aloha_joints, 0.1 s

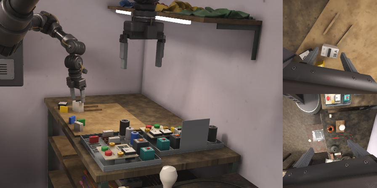R joints 153 46 -147 97 -83 37 -163, 461 -477 448, 0 0 -100, 97 26 0, 110. L joints 90 65 -120 116 -60 -22 -13, 418 451 83, 15 9 -98, 51 -86 0, 72. Torso joints 845. Camera 128 -1478 628, 31 92 -25, 95 -30 7
[1.575, 1.138, -2.100, 2.019, -1.052, -0.389, -0.218, 0.65, 2.673, 0.808, -2.567, 1.688, -1.442, 0.652, -2.849, 1.00, 0.845]

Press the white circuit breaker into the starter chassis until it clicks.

[1.516, 1.124, -2.103, 1.981, -0.991, -0.415, -0.253, 0.65, 2.674, 0.809, -2.567, 1.689, -1.442, 0.652, -2.849, 1.00, 0.845]
